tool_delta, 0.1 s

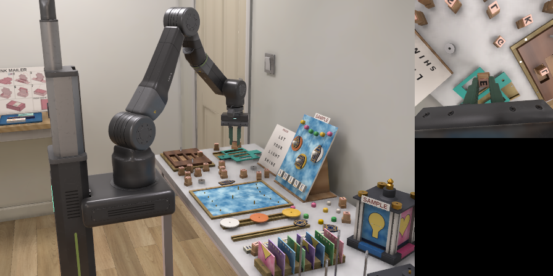R 111 558 1836, 0 100 0, -99 0 17, 19. Base. Camera 653, 0 28 96, 100 1 0

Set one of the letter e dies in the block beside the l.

R489557500499500479481 B500500500
